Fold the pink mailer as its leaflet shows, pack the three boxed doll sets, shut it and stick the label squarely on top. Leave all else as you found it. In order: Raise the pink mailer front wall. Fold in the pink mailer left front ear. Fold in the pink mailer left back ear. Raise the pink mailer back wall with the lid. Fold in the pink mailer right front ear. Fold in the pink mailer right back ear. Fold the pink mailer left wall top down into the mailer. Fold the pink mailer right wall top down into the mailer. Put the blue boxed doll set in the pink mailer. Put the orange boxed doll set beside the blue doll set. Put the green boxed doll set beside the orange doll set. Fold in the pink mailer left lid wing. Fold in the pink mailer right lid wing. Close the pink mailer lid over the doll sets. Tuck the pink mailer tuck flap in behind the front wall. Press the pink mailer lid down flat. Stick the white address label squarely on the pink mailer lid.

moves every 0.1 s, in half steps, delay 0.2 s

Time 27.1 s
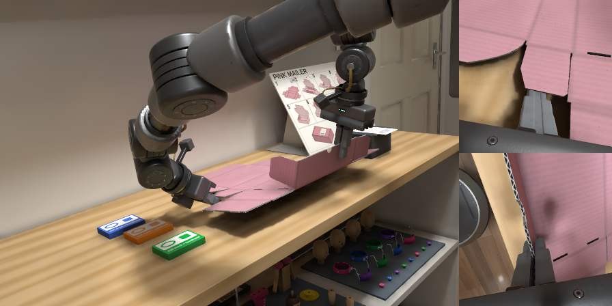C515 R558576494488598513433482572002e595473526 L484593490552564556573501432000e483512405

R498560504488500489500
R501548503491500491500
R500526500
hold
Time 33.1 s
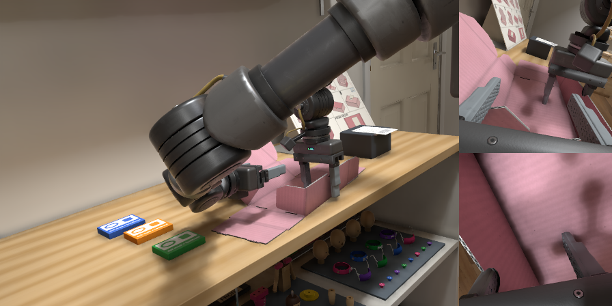C515 R547595495504600495432507573068e589490519 L516573488568509573574493433088e486531381

L510546485502508505500
L505546491498502504500
L499540497494500499500
L496538498
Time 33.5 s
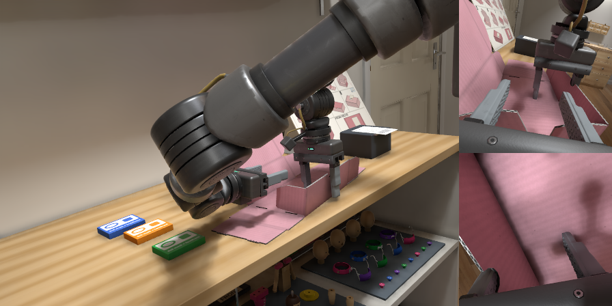C515 R547595495504600495432506573069e589490519 L518575485572507569569503428065e487531382

L496538500
L494538499488500494500
hold
hold
L499532502481494488492
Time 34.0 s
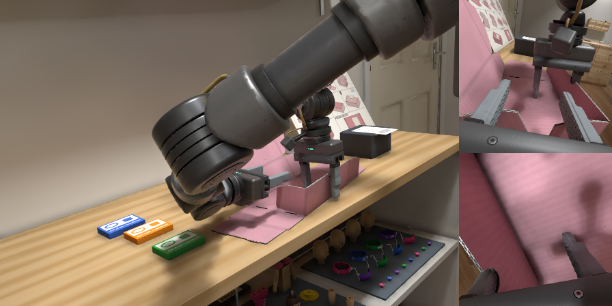C515 R547595495504600495432506573069e589490519 L519575485572507570569505428065e487531382

L504526502478488482500
L509524500477484479500
L508520497479482480500
L512520495480484483500
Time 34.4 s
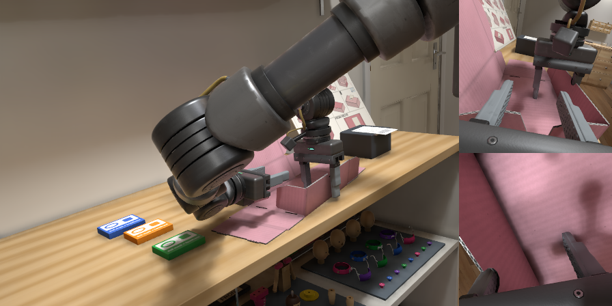C515 R547595495504600495432506573069e589490519 L520575486569507572573499431056e487533379

L510518494481486484500
L510520494487488486500
L509522491488490489500
L510524489492494494500
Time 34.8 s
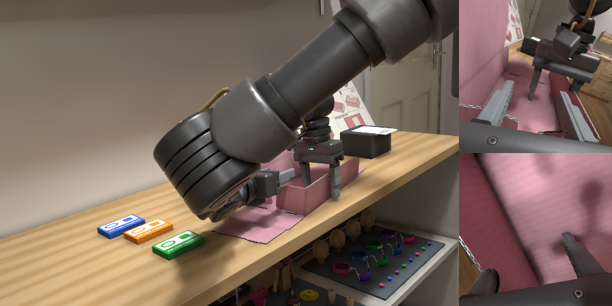C515 R547595495504600495432506573068e589490519 L523576485563508578578487439056e489536373

L506524492496496498500
L503524495503500506500
L503526495505502512489
L503526495506502514500
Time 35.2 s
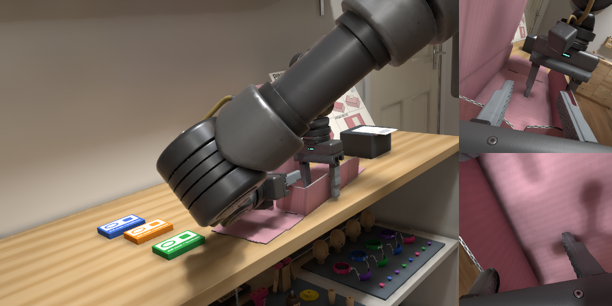C515 R547595495504600495432506573068e589490519 L525577483560507580580486441057e490537371

L503526495507500513500
L503526495
L502524496
L501524498497502501500
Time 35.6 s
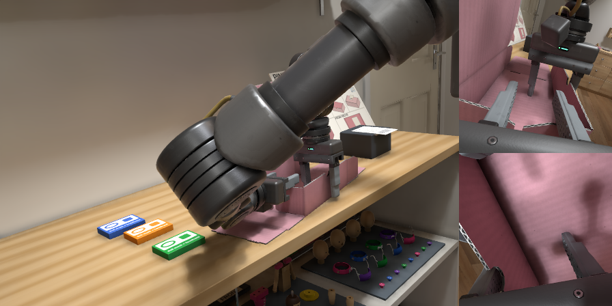C515 R547595495504600495432507573068e589490519 L525578483560507580580499440045e490537371

L499524497
hold
hold
R507470504
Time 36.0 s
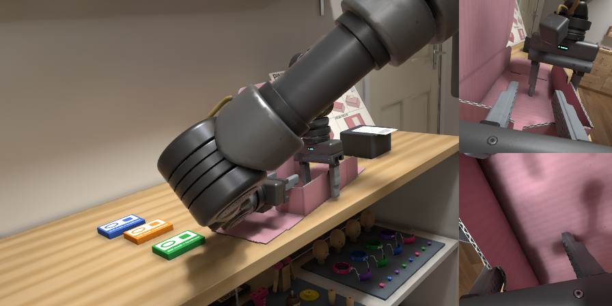C515 R547595495504600495432507573068e589490519 L525578483560507580580499440045e490537372

R512430506496498498460
R516406513494494508460
R520416517491490518460
R526434524487490525460
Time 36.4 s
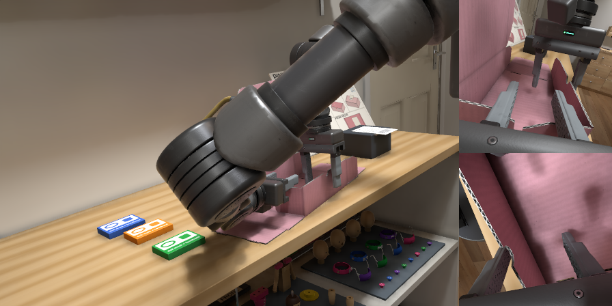C515 R549584495503600493431507572066e592482524 L524578483560507580580499440045e490537372

R534448531484490528460e603464580
R545468539480494530463
R558482545478502529500
R570498552475508527500
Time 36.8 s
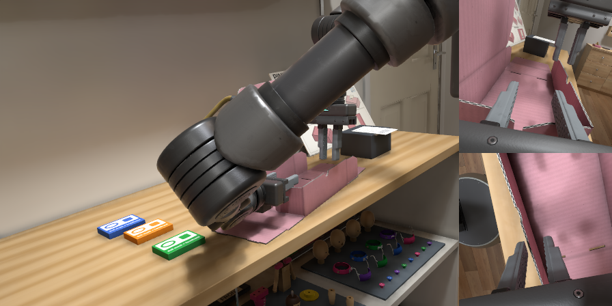C515 R555573501486598483425500567008e611475539 L524578483560507580580499440045e490537372

R577506556473512526500
R578510558473516526500
R574516554473516526500
R554534544476514526500
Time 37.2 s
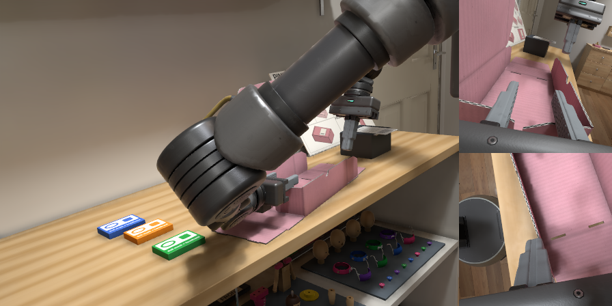C515 R570573511466589469431499572000e644482552 L524578483560507580580499440045e490537372

R533558533477512522500
R499570524484508519500
R469570520488506514500
R440546521494504508500e454538494
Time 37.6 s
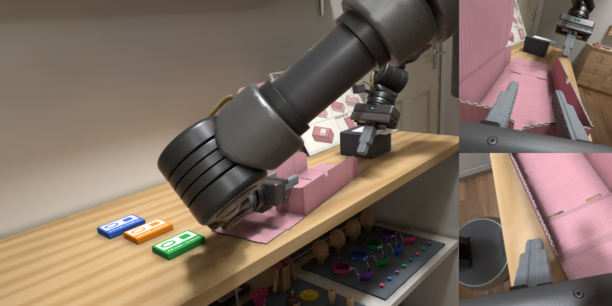C515 R577582518451577460437500578000e664494553 L525578483560508580580499440045e490537372

R420524520
R410504505
R411502481
R431502455500500500500
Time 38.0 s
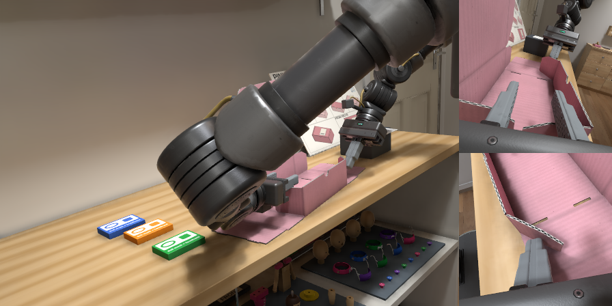C515 R564588521447574459438500579000e653500552 L524578483560507580580499440044e490537372

R451502439
R475500431
R494494438
R504462475
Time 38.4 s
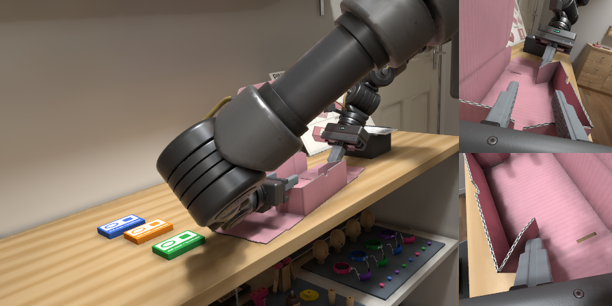C515 R554588510447574459438500578000e643502550 L524578483560507580580499440045e490537372

R505430516
R501426559
R497450584e520450510
R492474606e503464506 L500522496
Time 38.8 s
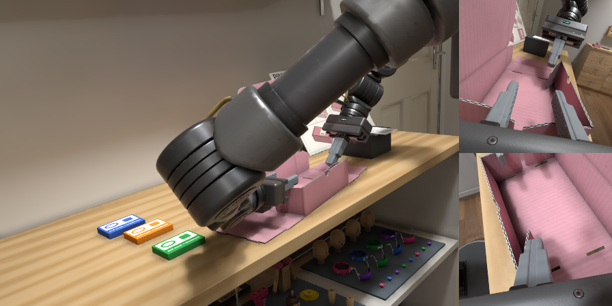C515 R555577510447574459438500579000e646496552 L524578483560507579580499440045e490537372

R488488615
R481498616
R470504611
R451512599
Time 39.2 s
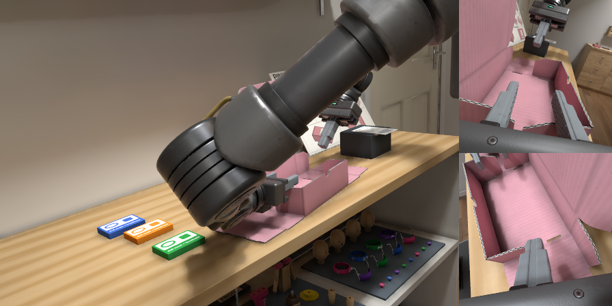C515 R553574531447574459438500579000e646491552 L524578483560507579580499440045e490537372

R441524580
R446550544
R466572509500504500500
R496572473500512500500
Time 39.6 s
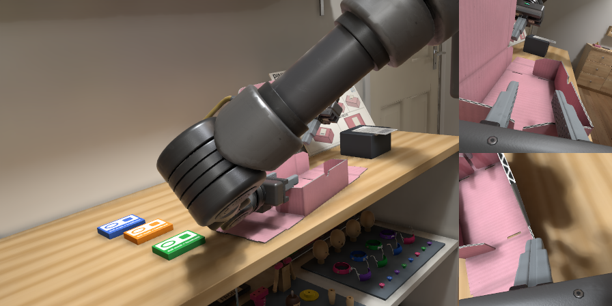C515 R544578547447574458438500578000e632495548 L524578484560507580580499440045e490537372

R518552451502522501500
R528526440502532501500
R526512437500536500500
R512512432498538499500
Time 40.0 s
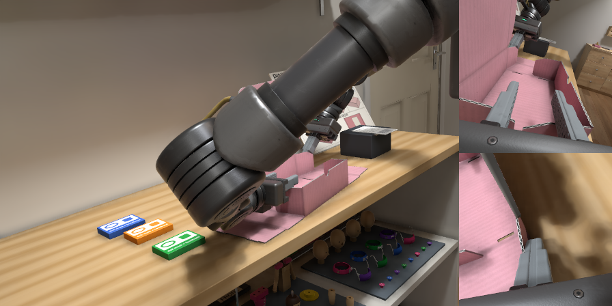C515 R546587541442574466449499586000e638502549 L525578483560507579580499440044e490537372

R498506443498540499500
R488502449498542499500
R479500453500542500500
R464500457500542500500
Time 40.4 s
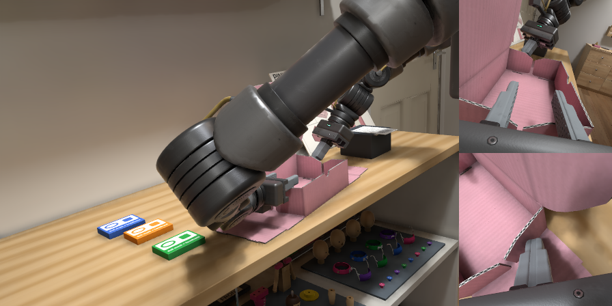C515 R547588529435574482473500596000e646506549 L524579483560507579580498440045e490537372

R451500464500540500500e450520483
R441502474500536500500e436514480
R440496485498532499500e434510480
R471476492497532492500
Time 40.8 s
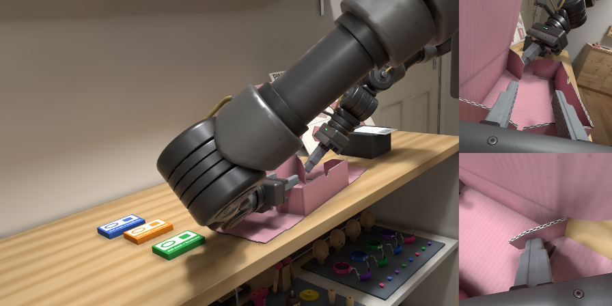C515 R539588522433574500500500600000e638510546 L524578483560508579580499440045e490537372

R508452493497532485540
R530442493495534479540
R539450495494534477540
R539470498492534476539
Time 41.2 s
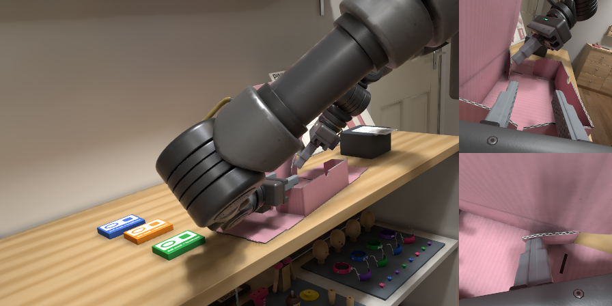C515 R538581520440579512522501598005e630506545 L524578483560508579580499440045e490537372

R540484500491534478500
R542494501490534477500
R542496501490534477500
R539502502490532477500e462466487
